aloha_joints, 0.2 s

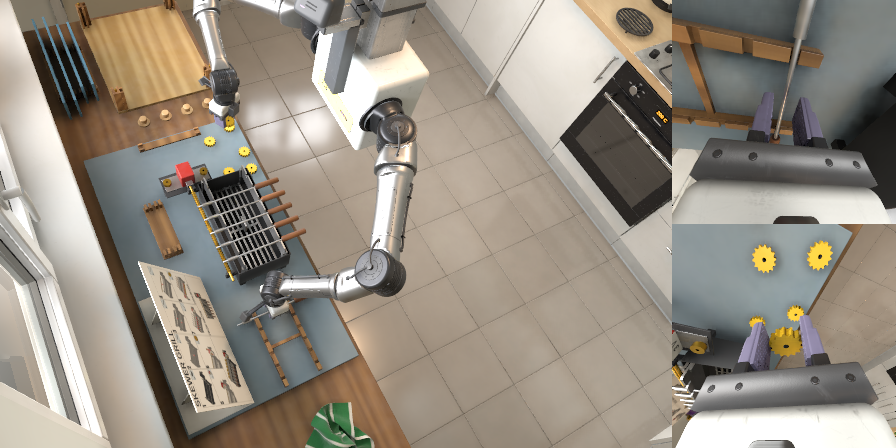R joints 82 56 -113 132 -114 72 -39, 342 -231 991, 0 0 -100, -87 -50 0, 38. L joints 78 59 -121 94 77 -49 42, 450 400 872, 0 0 -100, 0 -100 0, 27. Torso joints 466. Base. Camera 757 857 2454, -34 -35 -87, -87 46 16
[1.353, 1.024, -2.111, 1.648, 1.352, -0.860, 0.736, 0.29, 1.430, 0.977, -1.980, 2.312, -1.998, 1.248, -0.673, 0.41, 0.466, 0.000, 0.000, 0.000]

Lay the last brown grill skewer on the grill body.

[1.324, 1.007, -2.108, 1.617, 1.349, -0.837, 0.732, 0.00, 1.430, 0.977, -1.980, 2.311, -1.998, 1.248, -0.673, 0.30, 0.466, 0.000, 0.000, 0.000]
